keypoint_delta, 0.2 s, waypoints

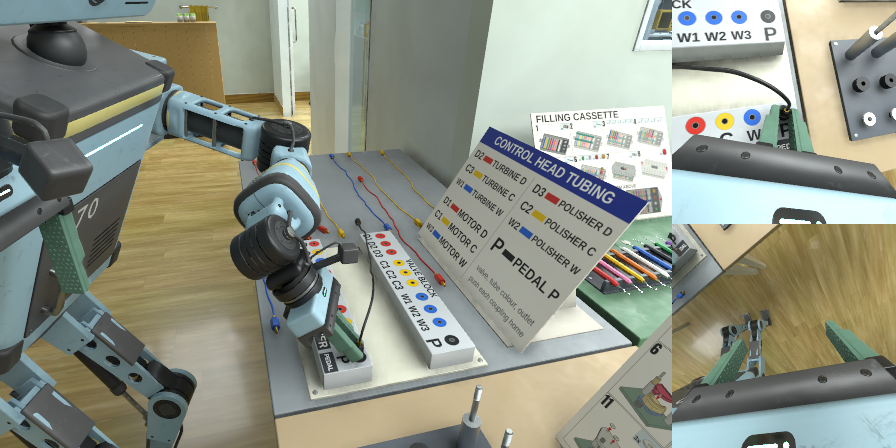R -227 214 241, 0 100 0, -8 0 -100, 110. L 30 466 485, 59 81 -5, -10 1 -99, 14. Base. Camera 525, 0 47 88, 100 -1 0

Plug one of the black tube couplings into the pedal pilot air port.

R499500500 L500500500502500514499500486 B500500500
